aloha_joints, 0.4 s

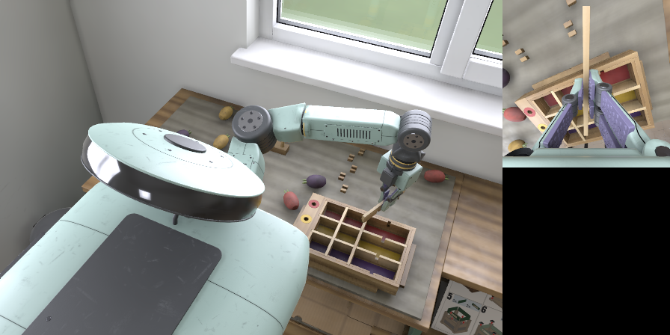R joints -20 110 78 98 71 102 -57, 645 -249 114, 4 6 -100, -41 -91 -7, 6. Torso joints 562. Base. Camera -219 -288 1014, 64 31 -70, 44 -90 0
[-0.349, 1.923, 1.356, 1.708, 1.233, 1.775, -0.995, 0.05, 0.562, 0.000, 0.000, 0.000]

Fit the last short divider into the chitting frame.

[-0.360, 1.964, 1.303, 1.841, 1.124, 1.724, -1.431, 0.00, 0.562, 0.000, 0.000, 0.000]
